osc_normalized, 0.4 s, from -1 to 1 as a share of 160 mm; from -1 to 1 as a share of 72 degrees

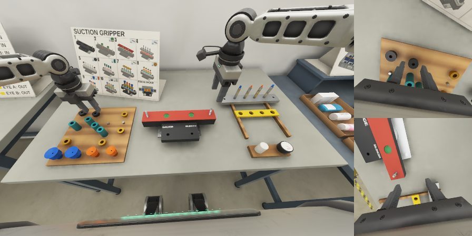R 465 -178 127, 0 1 -100, 100 0 0, 64. L 481 350 42, 1 0 -100, 0 -100 0, 41. Base. Head -3 52. Camera 115 -4 426, 61 -3 -79, -5 -100 0

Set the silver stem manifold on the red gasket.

[0.182, -0.538, 0.080, -0.004, -0.005, 0.001, -0.16, 0.000, 0.000, 0.000, 0.000, 0.000, 0.000, 0.25, 0.000, 0.000, 0.000, 0.000, 0.000]
